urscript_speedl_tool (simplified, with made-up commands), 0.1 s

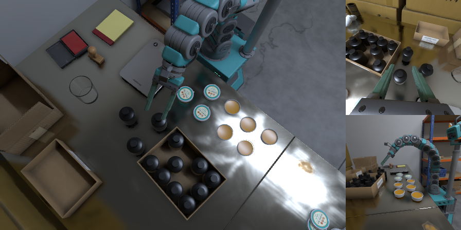R -51 717 240, -35 70 -63, -88 0 48, 50. Camera 1653, 0 95 30, 100 -1 0

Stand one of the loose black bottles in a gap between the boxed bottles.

speedl(in_tool([-0.059, -0.016, 0.057, 0.03, -0.01, -0.04]), a=5)
rq_move(128)
